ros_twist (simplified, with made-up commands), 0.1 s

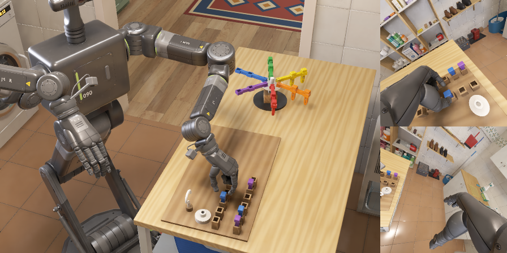R 433 -258 377, 0 0 -100, 100 0 0, 96, tips 15 -12 123, 21 106 124, 4 106 125, -13 107 122, -28 104 102. L 569 105 96, 7 -15 -99, -88 -47 1, 17, tips 15 -24 125, 15 -69 125, 6 -43 74, -10 -40 66, -22 -39 59. Base. Camera 1416 -774 1352, -58 51 -63, 68 73 -3

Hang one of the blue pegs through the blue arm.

right_twist: {linear: {x: 0.000, y: 0.000, z: 0.000}, angular: {x: 0.00, y: 0.00, z: 0.00}}
right_gripper: {position: 0.096}
right_thumb: {thumb_x: 0.000, thumb_y: 0.000, thumb_z: 0.000}
right_index: {index_x: 0.000, index_y: 0.000, index_z: 0.000}
right_middle: {middle_x: 0.000, middle_y: 0.000, middle_z: 0.000}
right_ring: {ring_x: 0.000, ring_y: 0.000, ring_z: 0.000}
right_little: {little_x: 0.000, little_y: 0.000, little_z: 0.000}
left_twist: {linear: {x: 0.000, y: 0.000, z: 0.000}, angular: {x: 0.00, y: 0.00, z: 0.00}}
left_gripper: {position: 0.018}
left_thumb: {thumb_x: 0.000, thumb_y: 0.000, thumb_z: 0.000}
left_index: {index_x: 0.000, index_y: 0.000, index_z: 0.000}
left_middle: {middle_x: 0.000, middle_y: 0.000, middle_z: 0.000}
left_ring: {ring_x: 0.000, ring_y: 0.000, ring_z: 0.000}
left_little: {little_x: 0.000, little_y: 0.000, little_z: 0.000}
cmd_vel: {linear: {x: 0.000, y: 0.000}, angular: {z: 0.00}}
